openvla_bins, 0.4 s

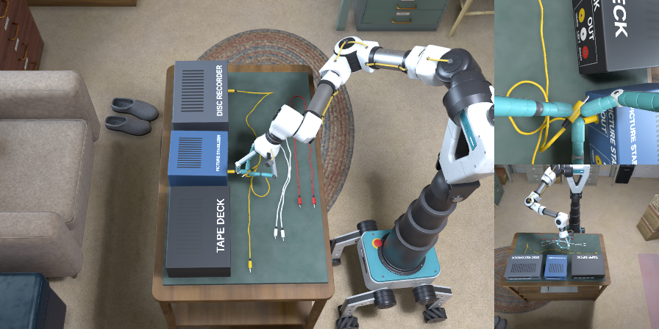R -9 40 1925, -45 61 65, -78 -62 4, 10, tips 0 -12 167, 10 6 166, -9 7 168. Base. Camera 1785, 2 -50 -86

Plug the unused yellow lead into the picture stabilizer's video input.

105 59 154 121 157 190 10 128 128 128 128 128 128 128 128 128 128 128 128
